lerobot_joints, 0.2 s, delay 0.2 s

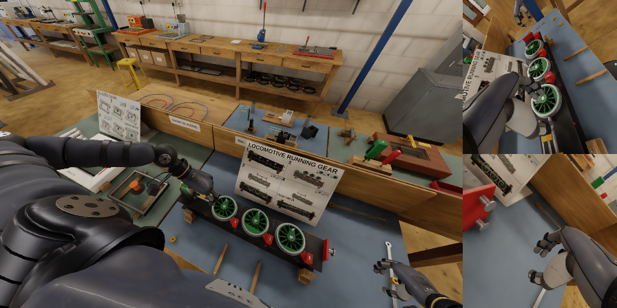R joints 69 89 -119 116 12 -19 68, 368 -389 128, 0 0 -100, 97 26 0, 32, tips 15 23 124, 24 70 126, 7 70 125, -10 40 66, -21 39 60. L joints 31 87 -61 131 97 -42 -49, 310 248 227, 0 0 -100, -18 98 0, 51, tips 15 -14 124, 24 -80 125, 7 -80 125, -10 -40 66, -21 -39 60. Torso joints 900. Base. Camera 121 35 770, 60 30 -74, 45 -89 0
{"right_j1.pos": 69.4, "right_j2.pos": 88.7, "right_j3.pos": -119.5, "right_j4.pos": 116.1, "right_j5.pos": 12.3, "right_j6.pos": -18.6, "right_j7.pos": 67.7, "right_grip.pos": 33, "right_thumb_x.pos": 15.1, "right_thumb_y.pos": 23.2, "right_thumb_z.pos": 124.5, "right_index_x.pos": 23.7, "right_index_y.pos": 70.1, "right_index_z.pos": 125.7, "right_middle_x.pos": 6.5, "right_middle_y.pos": 70.3, "right_middle_z.pos": 125.4, "right_ring_x.pos": -10.1, "right_ring_y.pos": 40.5, "right_ring_z.pos": 66.1, "right_little_x.pos": -21.2, "right_little_y.pos": 39.4, "right_little_z.pos": 59.7, "left_j1.pos": 31.2, "left_j2.pos": 86.8, "left_j3.pos": -60.7, "left_j4.pos": 131.0, "left_j5.pos": 96.7, "left_j6.pos": -41.6, "left_j7.pos": -49.5, "left_grip.pos": 54, "left_thumb_x.pos": 15.2, "left_thumb_y.pos": -13.6, "left_thumb_z.pos": 124.5, "left_index_x.pos": 23.8, "left_index_y.pos": -80.2, "left_index_z.pos": 125.4, "left_middle_x.pos": 6.5, "left_middle_y.pos": -79.9, "left_middle_z.pos": 125.2, "left_ring_x.pos": -10.0, "left_ring_y.pos": -40.0, "left_ring_z.pos": 66.0, "left_little_x.pos": -21.5, "left_little_y.pos": -38.7, "left_little_z.pos": 59.7, "t1.pos": 900.1, "forward.pos": 0.0, "left.pos": 0.0, "turn_left.pos": 0.0}

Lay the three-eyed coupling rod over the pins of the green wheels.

{"right_j1.pos": 64.2, "right_j2.pos": 81.9, "right_j3.pos": -115.0, "right_j4.pos": 114.7, "right_j5.pos": 7.5, "right_j6.pos": -45.2, "right_j7.pos": 105.6, "right_grip.pos": 34, "right_thumb_x.pos": 15.4, "right_thumb_y.pos": 23.4, "right_thumb_z.pos": 124.4, "right_index_x.pos": 23.7, "right_index_y.pos": 70.2, "right_index_z.pos": 125.6, "right_middle_x.pos": 6.5, "right_middle_y.pos": 70.3, "right_middle_z.pos": 125.3, "right_ring_x.pos": -10.2, "right_ring_y.pos": 40.3, "right_ring_z.pos": 65.5, "right_little_x.pos": -20.9, "right_little_y.pos": 39.5, "right_little_z.pos": 59.7, "left_j1.pos": 31.2, "left_j2.pos": 86.7, "left_j3.pos": -60.7, "left_j4.pos": 131.0, "left_j5.pos": 96.6, "left_j6.pos": -41.6, "left_j7.pos": -49.4, "left_grip.pos": 53, "left_thumb_x.pos": 15.3, "left_thumb_y.pos": -12.9, "left_thumb_z.pos": 124.5, "left_index_x.pos": 24.0, "left_index_y.pos": -80.4, "left_index_z.pos": 125.4, "left_middle_x.pos": 6.4, "left_middle_y.pos": -80.6, "left_middle_z.pos": 125.1, "left_ring_x.pos": -10.1, "left_ring_y.pos": -40.5, "left_ring_z.pos": 65.6, "left_little_x.pos": -21.3, "left_little_y.pos": -38.7, "left_little_z.pos": 59.7, "t1.pos": 900.1, "forward.pos": 0.0, "left.pos": 0.0, "turn_left.pos": 0.0}
